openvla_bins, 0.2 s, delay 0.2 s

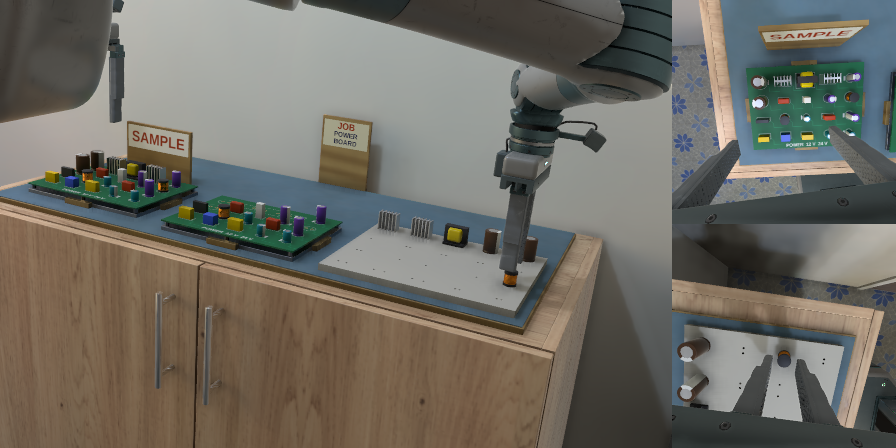R 265 52 1143, -9 95 31, -43 24 -87, 33. L -474 -213 1428, -8 95 31, 94 18 -29, 128. Base. Camera 446, 8 -95 -31

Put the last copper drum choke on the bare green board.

128 129 129 128 128 128 66 128 128 128 128 128 128 255 128 128 128
